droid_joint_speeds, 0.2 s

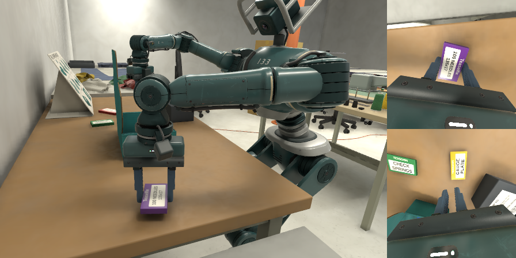R joints 118 43 -114 90 -70 87 -84, 498 -242 113, -1 0 -100, -81 -59 1, 16. L joints 101 51 -107 72 -81 84 -84, 546 379 30, 0 1 -100, 97 -23 0, 49. Torso joints 236. Base. Camera 619 817 319, -31 -90 -31, -95 31 4

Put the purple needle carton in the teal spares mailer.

[-0.11, 0.28, -0.12, 0.12, -0.17, -0.17, 0.28, 0.53, 0.32, -0.03, 0.17, -0.05, 0.06, 0.48, -0.70, 0.64, 0.000, 0.000, 0.000, 0.00]
